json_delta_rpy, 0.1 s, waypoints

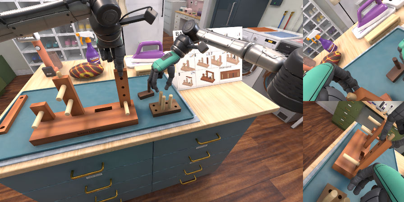R 579 -78 114, -10 3 -100, -21 98 4, 26, tips 15 26 124, 24 67 125, 6 67 125, -10 40 66, -22 40 60. L 569 72 199, 0 -1 -100, -98 -21 0, 14, tips 14 -31 124, 23 -60 125, 5 -60 125, -10 -43 56, -22 -42 51. Base. Head -4 33. Camera 144 -6 416, 76 -6 -65, -7 -100 1

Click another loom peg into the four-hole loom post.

{"right": {"position": {"x": -0.7, "y": 0.1, "z": -5.4}, "rotation": {"roll": -0.1, "pitch": 0.1, "yaw": 0.0}, "grip": 0.21, "thumb": {"thumb_x": -0.1, "thumb_y": 2.6, "thumb_z": 0.0}, "index": {"index_x": 0.0, "index_y": -2.5, "index_z": -0.1}, "middle": {"middle_x": 0.0, "middle_y": -2.4, "middle_z": -0.1}, "ring": {"ring_x": 0.1, "ring_y": -0.5, "ring_z": -0.7}, "little": {"little_x": 0.1, "little_y": 0.1, "little_z": -0.2}}, "left": {"position": {"x": -0.3, "y": -0.2, "z": -2.0}, "rotation": {"roll": 0.0, "pitch": 0.1, "yaw": 0.5}, "grip": 0.00, "thumb": {"thumb_x": 1.9, "thumb_y": -22.3, "thumb_z": -7.9}, "index": {"index_x": -1.5, "index_y": 11.6, "index_z": -3.9}, "middle": {"middle_x": -0.2, "middle_y": 10.9, "middle_z": -5.0}, "ring": {"ring_x": 0.5, "ring_y": 1.1, "ring_z": 0.3}, "little": {"little_x": 1.2, "little_y": 1.8, "little_z": 1.3}}, "base": {"forward": 0.0, "left": 0.5, "turn_left": 0.0}, "head": {"pan": 0.2, "tilt": -0.1}}
